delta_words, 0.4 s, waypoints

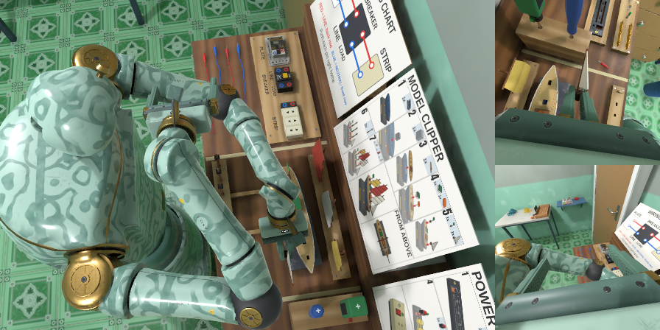R -149 733 455, -2 40 92, 99 -12 7, 110. L 64 1090 186, 9 85 -52, -98 -1 -19, 11. Base. Camera 1225, -3 93 37, 100 3 0

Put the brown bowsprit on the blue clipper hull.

R right 0 L right 30 up 1 away 7 ccw 1 close 11 B500500500
